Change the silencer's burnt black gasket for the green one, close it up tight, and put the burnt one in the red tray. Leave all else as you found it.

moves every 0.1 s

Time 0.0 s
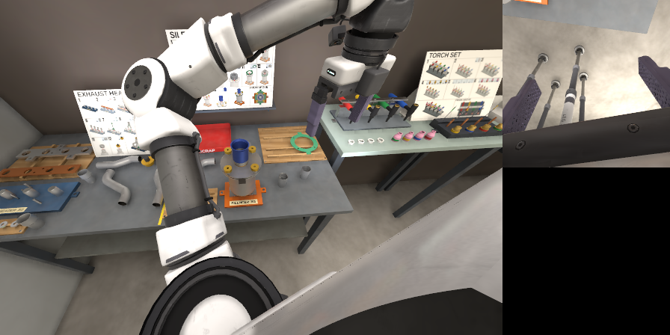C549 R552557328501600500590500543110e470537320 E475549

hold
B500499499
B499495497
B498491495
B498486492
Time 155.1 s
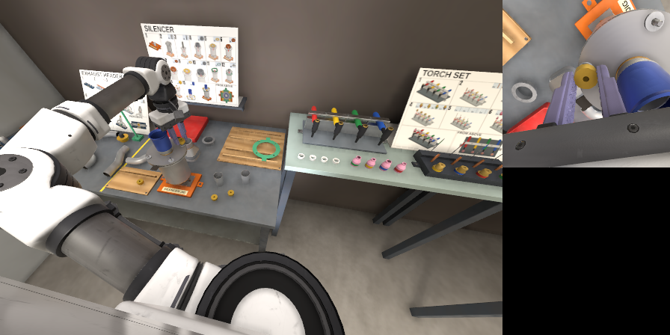C549 R444604372500600501451500413024e433550282 E511549

R501500499500441500500e501497500
R501500499500441500500e499502501
R501500499500441500500
R501500500500441500500
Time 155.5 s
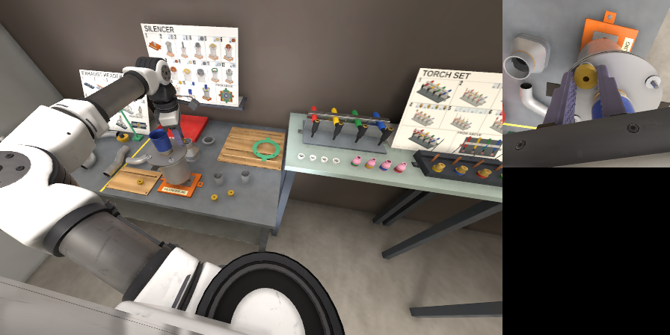C549 R444604372500600500535500406024e433548282 E511549

R501500500500443500500
R500500500500453500500
R500499500500466500500
R500498500500481500500e501498501
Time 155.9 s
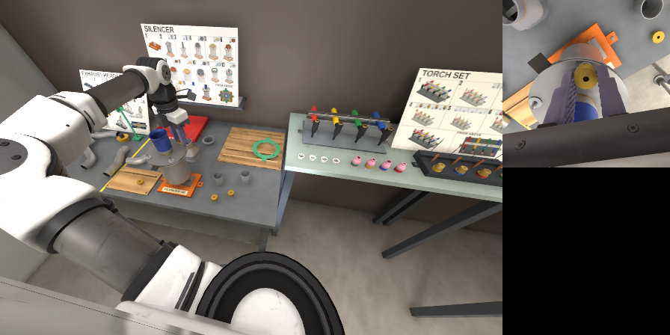C549 R444604372500600500586500449024e435544282 E511549

R500497500
hold
hold
hold
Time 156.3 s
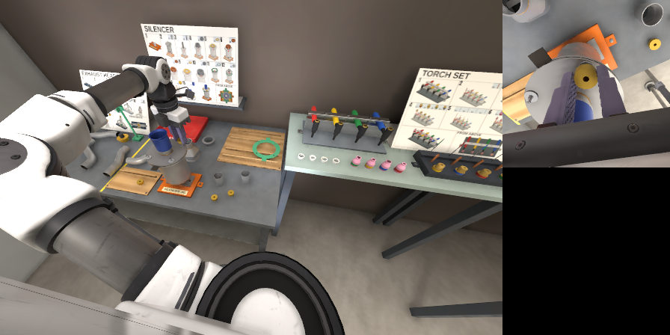C549 R444603372500600500589500455024e435544282 E511549

R500486500e498505501
R501472500500501500500e500502501
R503460497500505500500e501498501
R507457493500512500500e501497499
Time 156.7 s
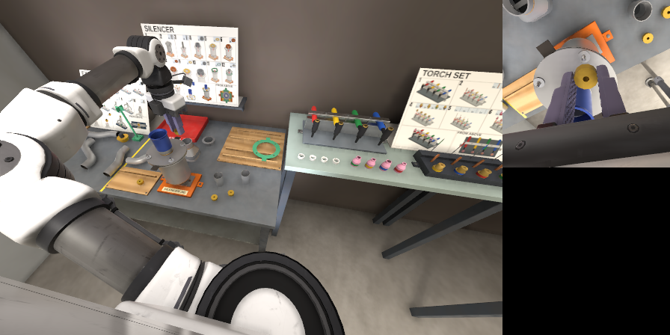C549 R445590371500600500587500450024e435544282 E511549

R512469488500519500500e499497495
R517487484499526500500e496500490
R523507479499536500500
R527524474499543500500
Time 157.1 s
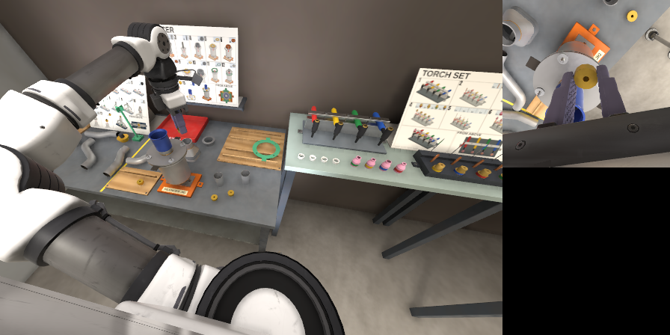C549 R453587363500600500557500418024e433545278 E511549

R529534472500546500500
R529536472500546499500
R529537472499545499500e489520486
R529538473499545499500
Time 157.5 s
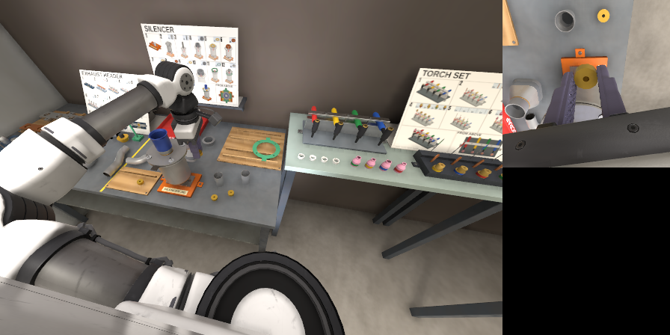C549 R465603351499600500493500400024e428553271 E511549

R529538472500546499500
R529538473500545499500
R528538474500543500500
R526540476500540500500
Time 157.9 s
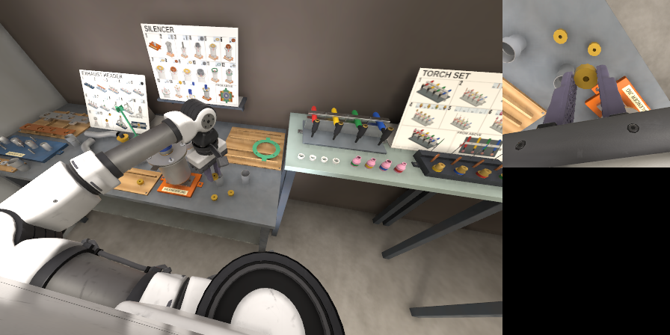C549 R476617341500600500440500420024e424564267 E511549

R519545481499531500500
R512549488499520499500
R507551494500510499500
R503548498
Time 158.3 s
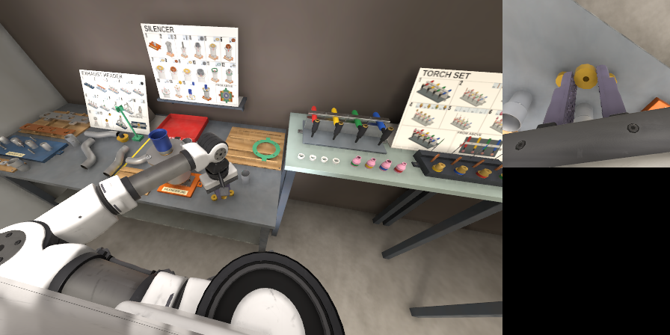C549 R482641336500600500417500445024e423575267 E511549

R501537499e499521502
R500526500
R500517500
R500511500
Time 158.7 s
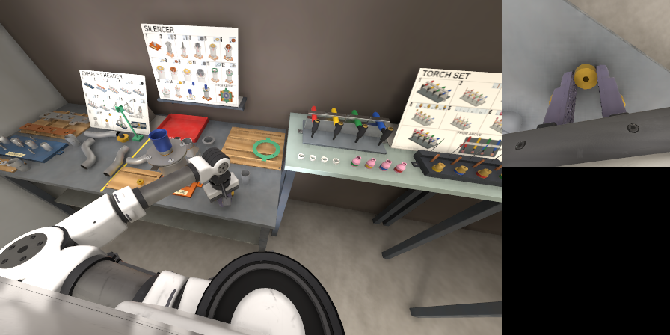C549 R482651335500600500417500444024e423582268 E511549

R500506500
hold
hold
R500500500
hold
hold
hold
R500500500500500500514
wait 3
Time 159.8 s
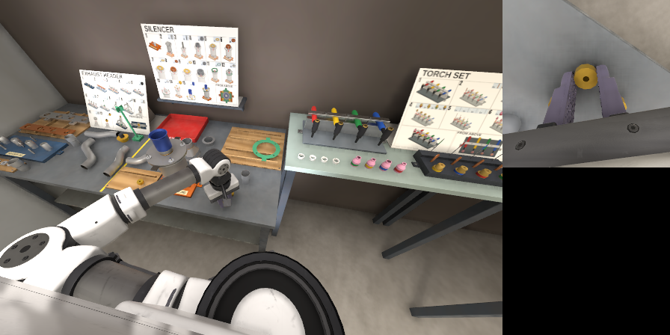C549 R482652336500600500417500444029e423582268 E511549

hold
hold
R500495500
R499482500
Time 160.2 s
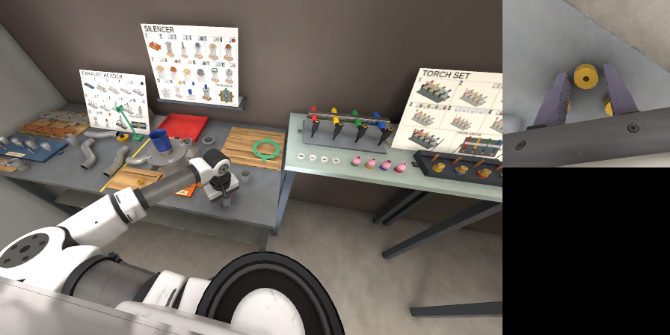C549 R482652335500600500417500444038e423582268 E511549

R499467500
R500454500
R500447500
R499444500
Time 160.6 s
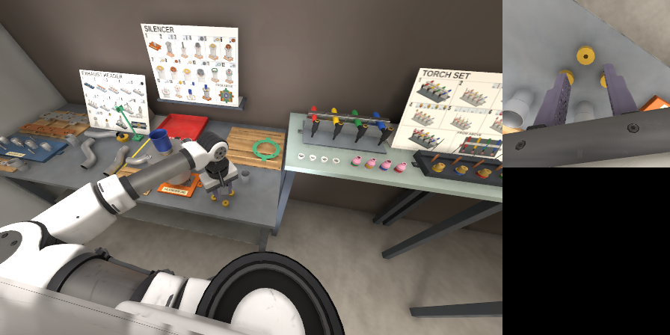C549 R482633336500600500417500444038e423572267 E511549

R499444501500501500500e503475499
R498444502500502500500e504476500
R495445504499506500500e505477502
R490446506499513500500e505480502
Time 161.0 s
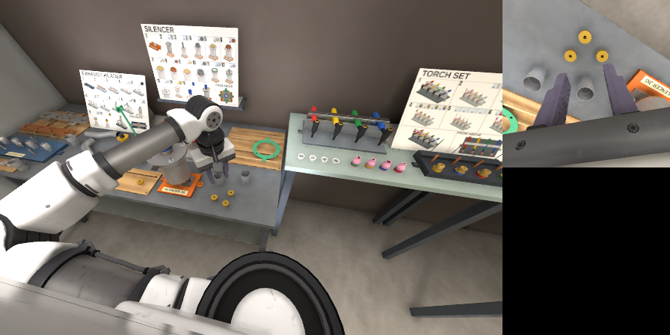C549 R482613336500600501415500447038e424562266 E511549

R483449510500522500540e506477499
R473454515500534500540e506477499
R467463519500543500540e506479499
R464477522500547500540e504491504
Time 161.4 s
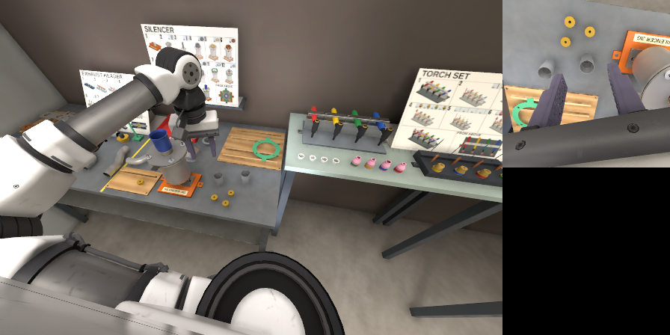C549 R471590342500600500400500491054e427553266 E511549

R463487522500549501526
R461492524500552501500
R459493525500555500500
R459494525500556500500
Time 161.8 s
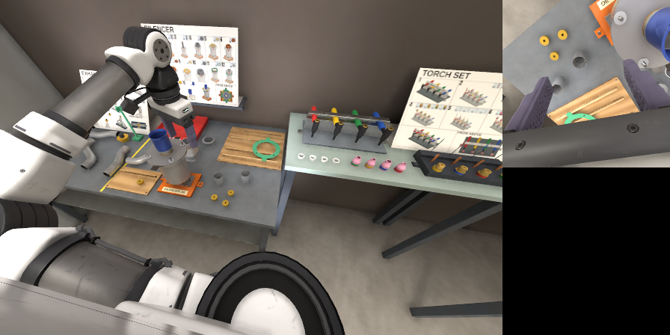C549 R455585352501600500421500562080e427557271 E511549

R459494524500555501500
R462495522500551501500e506493513
R466495520500546501500e509477507
R476496514500532501500e507481503
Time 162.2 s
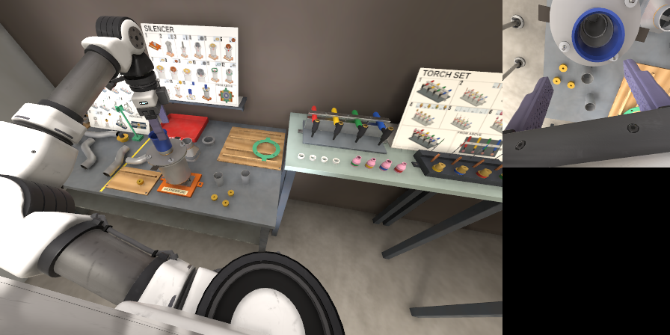C549 R439583361500600500484500599080e429554276 E511549

Re503492502
R498500502500503500500
hold
R500500500
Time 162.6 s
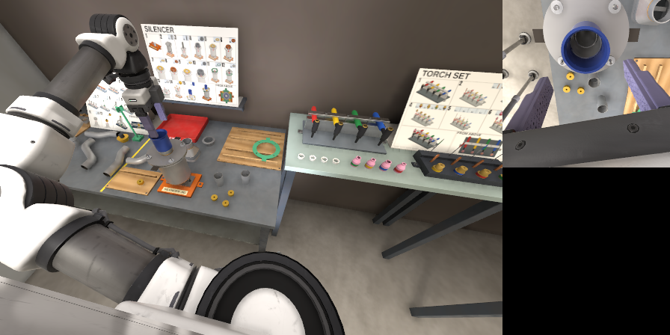C549 R436582363500600500497500600080e430553277 E511549

hold
R496506501e500498497
R491516502e500497495
R489522502e498501495
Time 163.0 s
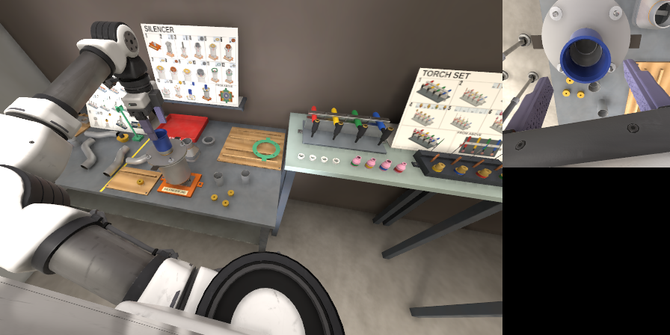C549 R434586363500600500496500600080e430552277 E511549

R492524501e496507495
R496523501
R498522500
R500515500
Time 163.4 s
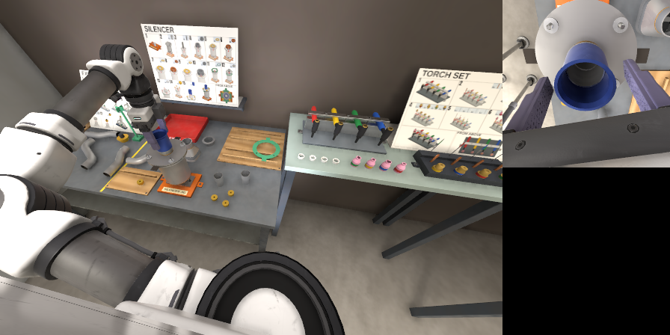C549 R432595364500600500496500600080e428556275 E511549

hold
hold
R500500500500501500460
R500500500500501500460
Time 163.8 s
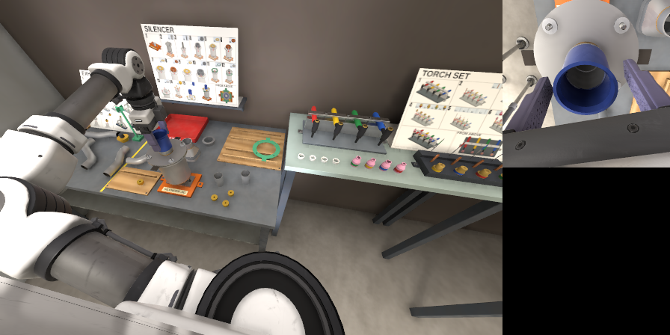C549 R432597363500600500497500600080e428556275 E511549

R500500500500500500460
hold
hold
R500500500500500500460
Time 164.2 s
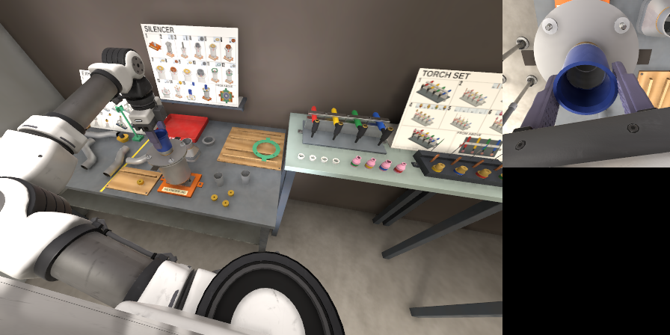C549 R432597363500600500497500600056e428556275 E511549

R500500501500500500460
R500500500500500500490
R500500500500500500490
R500500500500500500490
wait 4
R500493500
R500486500
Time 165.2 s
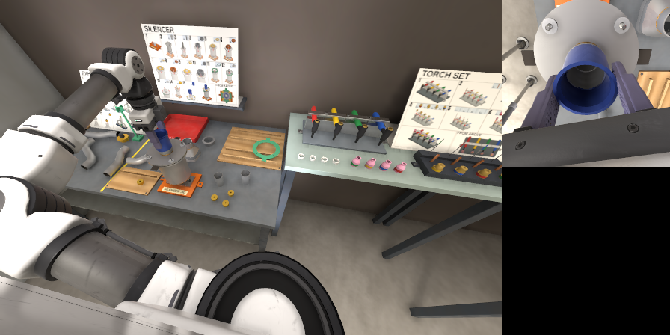C549 R432597363500600500497500600056e428556275 E511549

R500480500
R500479500
R500486500
R500494500
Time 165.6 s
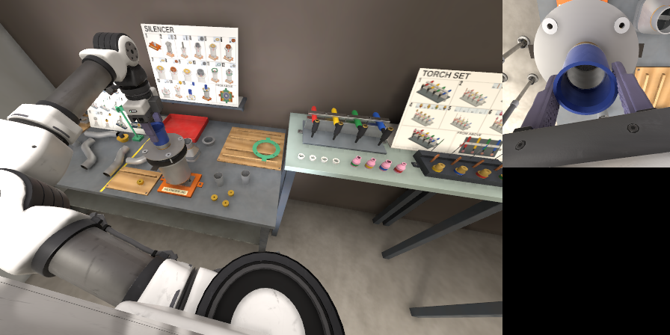C549 R432590364500600500497500600056e429553276 E511549

hold
hold
R501489499
R502480499
R505475498
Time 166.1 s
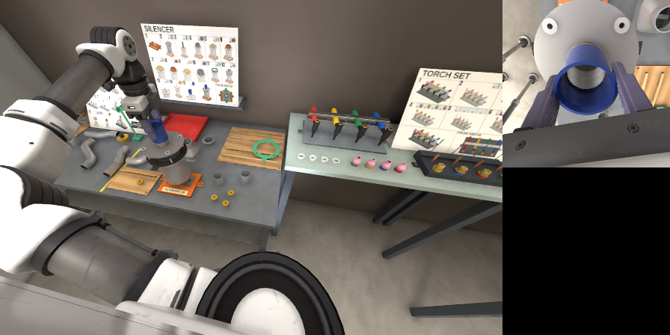C549 R432587363500600500497500600056e430551276 E511549

R509478497
R515484495
R520491494
R525499492
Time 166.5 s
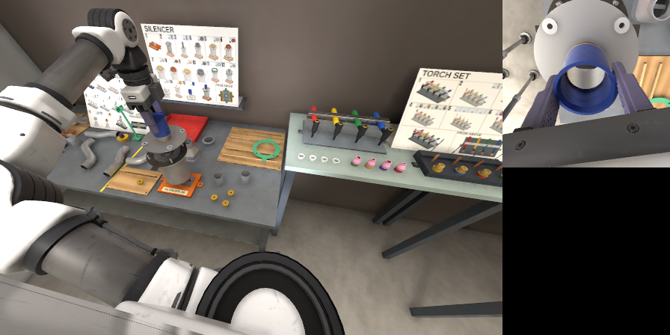C549 R438580361500600500497500600056e431548275 E511549

R528505490
R531509489
R531510489500500500500
R531510490
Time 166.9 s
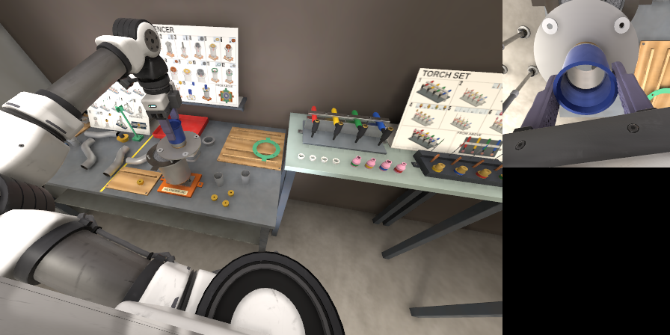C549 R449583358500600500497500600056e430549272 E511549

R531510490
R531510490
R531510489
R531510489
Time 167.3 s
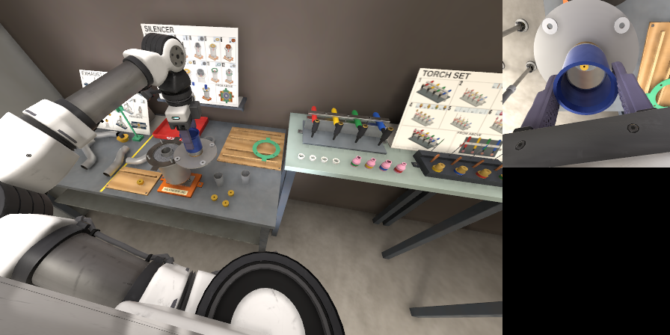C549 R464589353500600500497500600056e429549271 E511549

R531511490
R531511490
R531510490
R530510489
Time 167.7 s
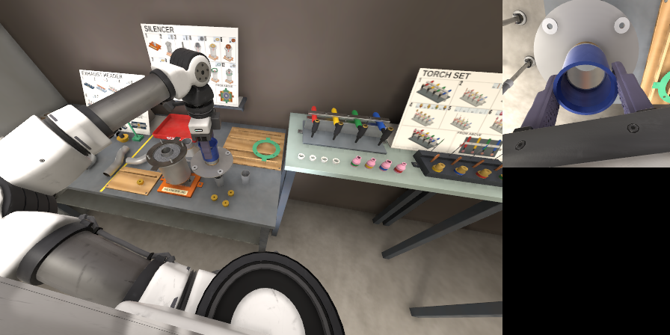C549 R477595349500600500497500600056e430550273 E511549

R530510489e503497505
R531510490e504497508
R531510490e504497510
R531510489e505498512
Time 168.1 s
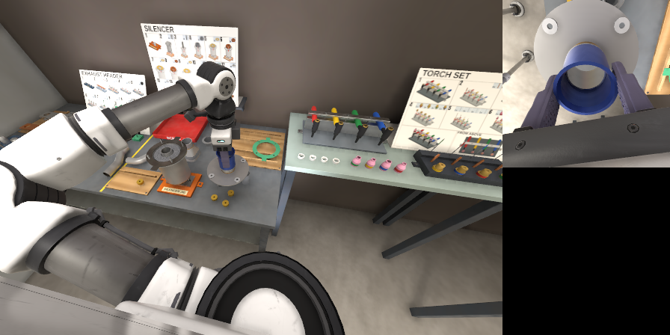C549 R489599345500600500497500600056e431549277 E511549

R530511489e505498512
R530512490e506498513
R529513491e506499514
R526517491e506501515
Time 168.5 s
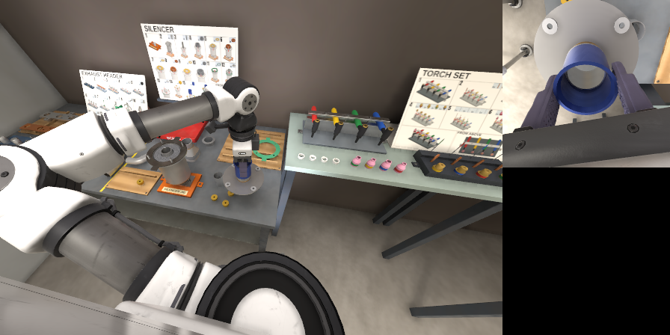C549 R503606340500600500497500600056e434549282 E511549

R523521492e505504515
R519525493e504507514
R514528495e503509512
R508530497e501511510
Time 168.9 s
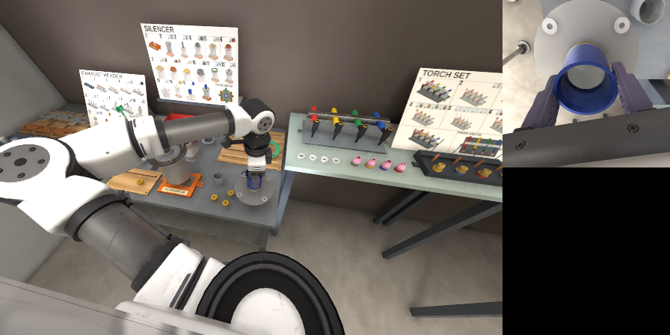C549 R511617337500600500497500600056e436551289 E511549

R504531498e499513508
R502532499e498514507
R501531499e498515506
R500527499e499512505
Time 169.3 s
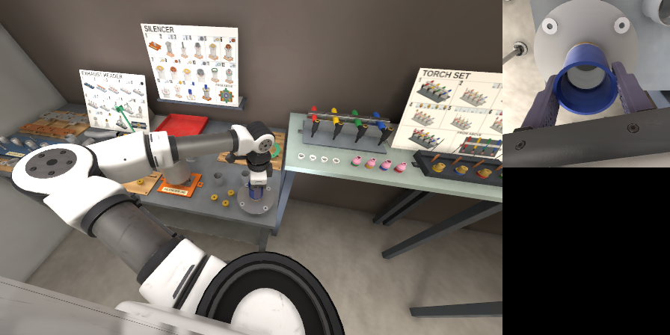C549 R512630337500600500497500600056e435558292 E511549

R500523499e500511505
R500516500e499507503
R500510500e501505503
R500507500e499503501
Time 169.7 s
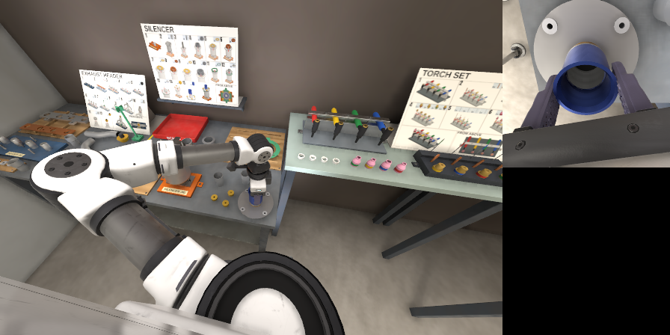C549 R512640337499600500497500600056e436562294 E511549

R500506499e501504502
R500503499e499502500
R500500500e500499500
hold
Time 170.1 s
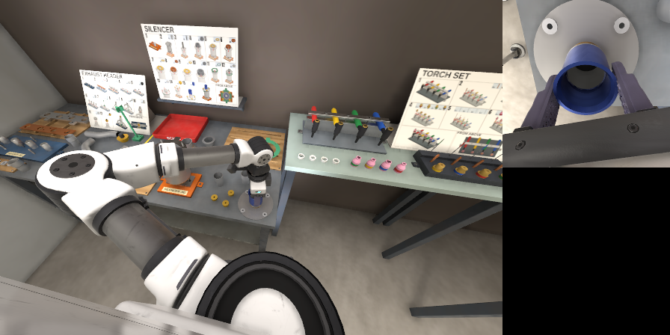C549 R512642337499600500497500600056e436563295 E511549

hold
R500498500
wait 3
R500500500500500500524
hold
hold
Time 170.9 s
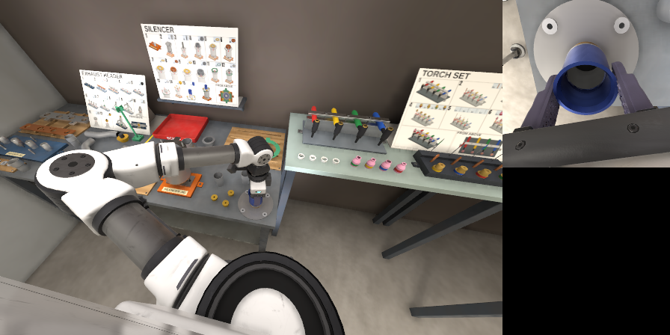C549 R512642337499600500497500600056e436563295 E511549

hold
hold
hold
R500495500
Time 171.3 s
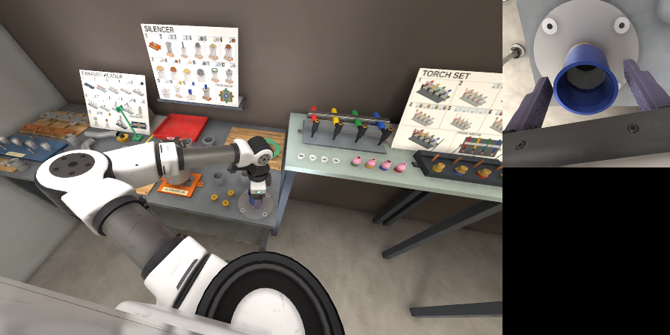C549 R512642337499600500497500600080e436563295 E511549

R500483500
R499468500
R498455500
R494448501500497500500
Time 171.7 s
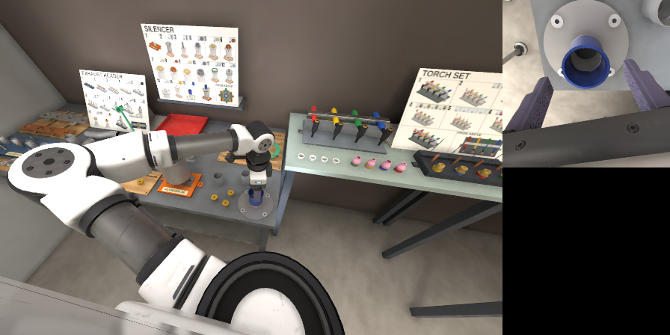C549 R512630337500600500497500600080e436556291 E511549

R486447501500493500500
R475451502500489500460
R463460503500483500500e488494468
R454471504500479500500e484509468
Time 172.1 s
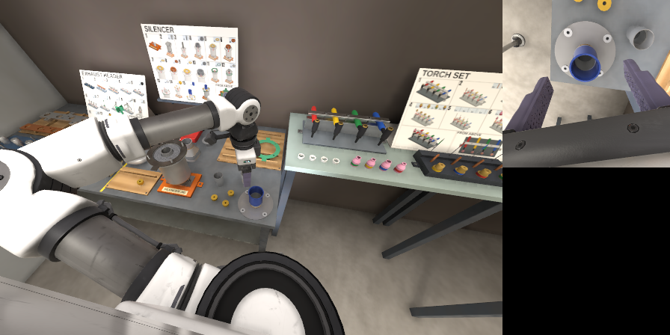C549 R500608338500600501477499597080e432549280 E511549

R447483504499476500500e484511467
R444490504499474500500
R443494504500473500500
R442496504500474501500
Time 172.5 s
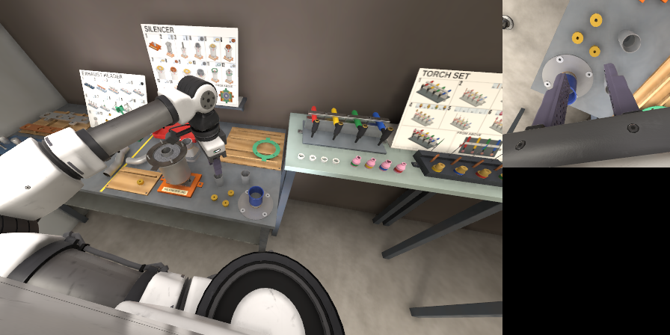C549 R479604339501600500447500585040e427552266 E511549

R443496504500474501500
R443495504500474501500
R443495504500474501500
R443496504500474501500
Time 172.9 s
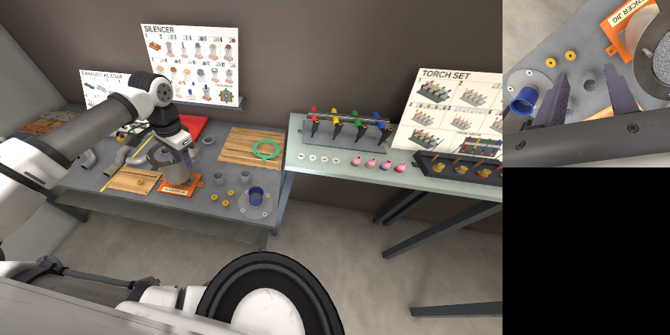C549 R452601341500600500416500554040e426551256 E511549

R444496504500474500500
R446496504500475500500
R453496504500479501500
R465497503500484501500
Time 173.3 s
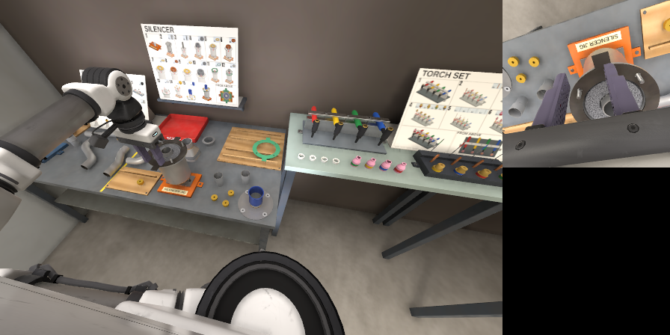C549 R432600343501600500403501526040e426550253 E511549

R483498502
R495500500
hold
hold
R500508501
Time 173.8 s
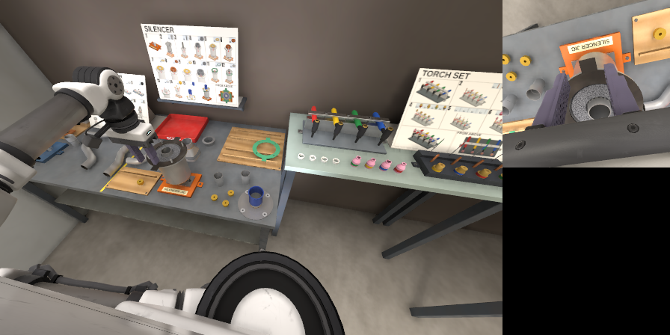C549 R428600343500600500402500519040e426550253 E511549

R500516501
R500519501500499500500
R500517500
R500515500
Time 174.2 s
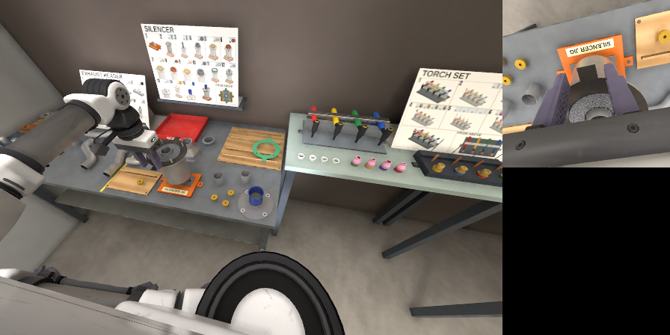C549 R428607343500600500402500518040e425553253 E511549

R500512500
R500507500
hold
hold
R500500500500500500460
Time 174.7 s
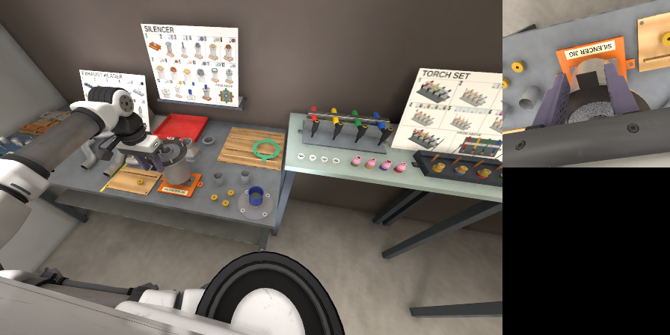C549 R428610343500600500402500518040e424555253 E511549

hold
hold
hold
hold
hold
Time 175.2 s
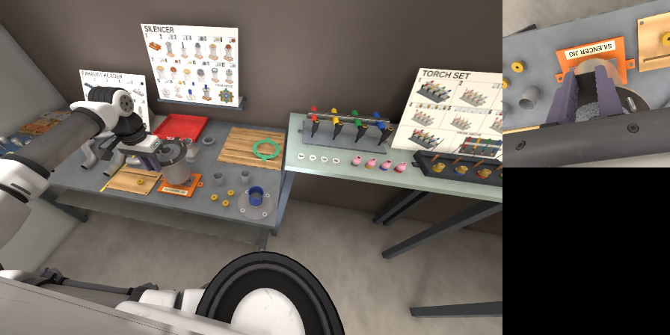C549 R428610343500600500402500518020e424555253 E511549

hold
hold
R500491500
R500483500
R500480500
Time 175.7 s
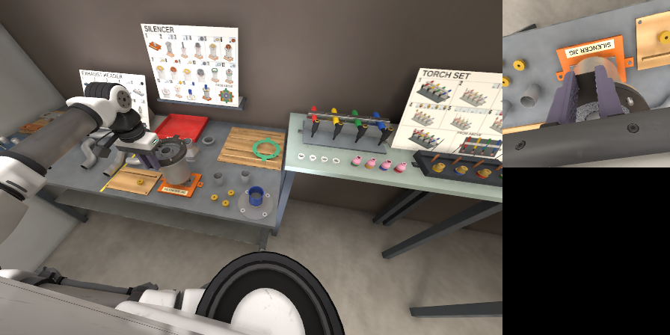C549 R428607343500600500402500518020e425553253 E511549

R500483500
R499490500
hold
R500500500
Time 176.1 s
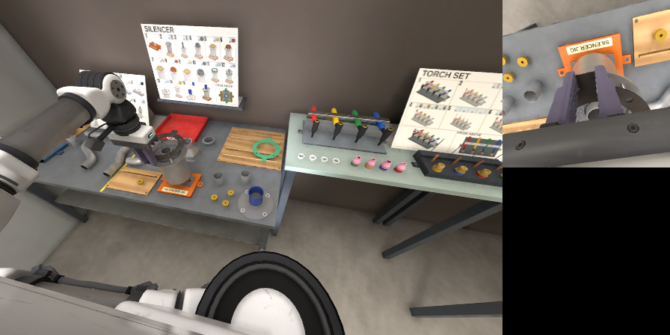C549 R427602343500600500402500518020e425551253 E511549

hold
R501498501
R503492502
R508486505
R519490513500499500500
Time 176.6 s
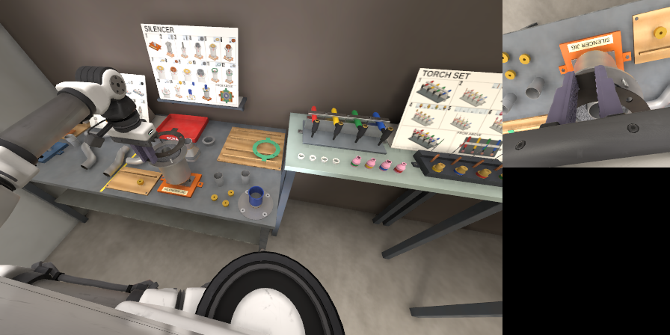C549 R429599344500600500402500518020e426550254 E511549

R530497522500498500500
R539503529500497500500
R544504532501497500500
R546504532501497500500
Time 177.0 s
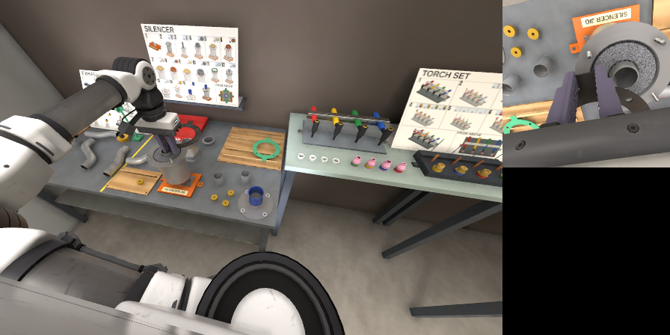C549 R445599355500600500401500515020e429548267 E511549

R545504532501497500500
R545504533500497500500
R545504533500497500500
R546506533500497500500
